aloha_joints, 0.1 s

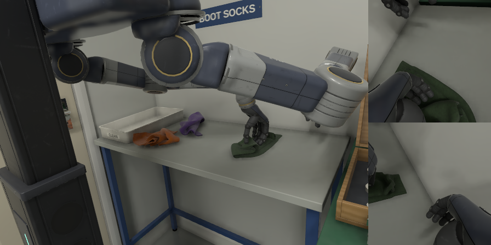R joints 48 71 -70 56 84 -63 -36, 641 -320 97, 0 1 -100, 82 57 1, 52, tips 15 14 125, 21 80 125, 4 80 125, -13 80 121, -28 82 109. L joints -15 73 -79 45 60 -70 34, 529 -149 33, -29 15 -95, -84 43 33, 44, tips 15 -17 125, 21 -76 126, 4 -76 126, -12 -77 122, -27 -79 109. Torso joints 605. Base. Camera -247 -522 384, 71 64 -29, 64 -76 -11
[-0.270, 1.271, -1.372, 0.785, 1.044, -1.229, 0.602, 0.46, 0.015, -0.017, 0.125, 0.021, -0.076, 0.126, 0.004, -0.076, 0.126, -0.012, -0.077, 0.122, -0.027, -0.079, 0.109, 0.835, 1.242, -1.226, 0.969, 1.472, -1.104, -0.629, 0.54, 0.015, 0.014, 0.125, 0.021, 0.080, 0.125, 0.004, 0.080, 0.125, -0.013, 0.080, 0.121, -0.028, 0.082, 0.109, 0.605, 0.000, 0.000, 0.000]

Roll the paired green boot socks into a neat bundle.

[-0.154, 1.272, -1.412, 1.012, 0.946, -1.172, 0.700, 0.46, 0.015, -0.017, 0.125, 0.021, -0.077, 0.125, 0.004, -0.077, 0.126, -0.012, -0.076, 0.121, -0.027, -0.078, 0.109, 0.832, 1.243, -1.229, 0.972, 1.468, -1.104, -0.622, 0.54, 0.015, 0.014, 0.124, 0.021, 0.080, 0.126, 0.004, 0.080, 0.125, -0.013, 0.080, 0.121, -0.028, 0.083, 0.109, 0.606, 0.000, 0.000, 0.000]
